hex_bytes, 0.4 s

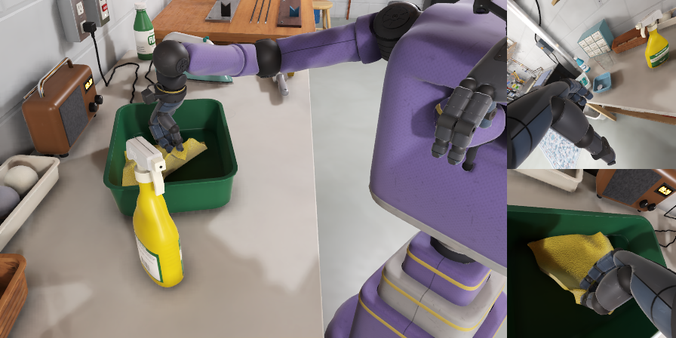R -174 504 788, 35 89 -30, -67 46 58, 2, tips 14 22 105, 26 39 106, 7 39 106. L 260 250 428, 0 100 0, 72 0 69, 83, tips 17 11 104, 26 -92 107, 7 -92 107. Camera 591, 1 58 81, 100 -1 0

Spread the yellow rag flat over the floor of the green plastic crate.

7B2703AB27857BD74AFFF800800800800800800800800800800800800800800800000800800800800800800800800800
